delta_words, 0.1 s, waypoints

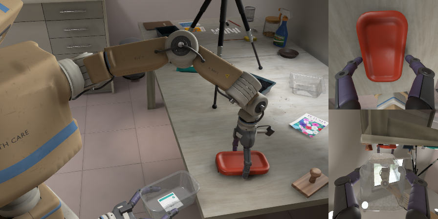R 3 662 523, 84 7 53, -53 0 85, 69, tips 0 -44 146, 0 41 146. L 255 691 709, 0 100 1, 7 0 -100, 104, tips 0 62 146, 0 -59 147. Camera 719, 0 57 83, 100 0 0

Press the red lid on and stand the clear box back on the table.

R right 0 tipaway 0 close 15t500533492i500452483 L down 3 tipaway 0 close 4t500499500i500504500
